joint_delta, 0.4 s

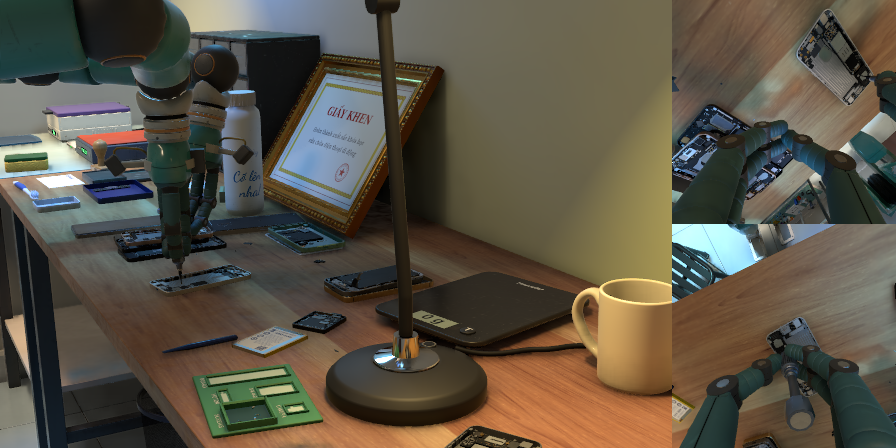R joints 117 52 -91 100 95 -75 1, 505 -87 60, 0 0 -100, 33 95 0, 3, tips 0 -9 145, 12 9 146, -12 13 145. L joints 107 35 -73 60 -77 93 -90, 562 48 56, -29 -12 -95, -70 -65 29, 0, tips 0 6 145, 12 -4 146, -12 -3 146. Torso joints 381. Base. Camera 172 -1256 391, 43 87 -25, 90 -45 -2

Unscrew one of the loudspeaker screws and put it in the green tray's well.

R499502500504499501503497t500514493i500496498m500482492 Lt500498499i500502499m500502500 B500500500
